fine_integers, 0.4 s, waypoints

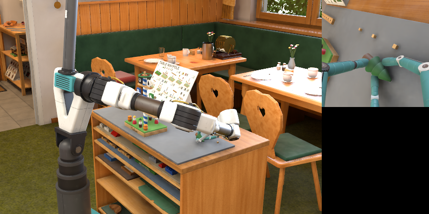R 580 -326 791, 25 75 -61, -19 -58 -79, 28, tips 0 -20 199, 18 10 199, -18 9 199. Base. Camera -987 -1546 1628, 68 66 -32, 69 -72 0
58026,-32640,79092,-22074,3527,-1730,2753,0,-2014,19909,1822,981,19904,-1762,871,19938,0,0,0

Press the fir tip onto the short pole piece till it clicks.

58049,-32550,79642,-22085,3604,-1575,1257,0,-1183,19707,813,602,19681,-688,481,19640,-5,-18,0
